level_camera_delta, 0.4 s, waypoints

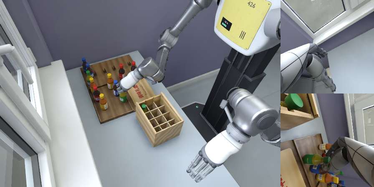R -100 841 751, -40 82 41, -71 0 -70, 15, tips 15 29 134, 17 73 135, 6 47 80, -11 44 71. L 216 632 245, 0 100 0, 81 0 58, 104, tips 9 10 133, 25 -112 135, 7 -113 135, -11 -113 131. Base. Camera 964, 0 76 65, 100 0 0

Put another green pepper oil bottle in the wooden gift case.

R500500500500501500485t501511497i501488497m500500497r500500498 L500500500500500500500 B500500500
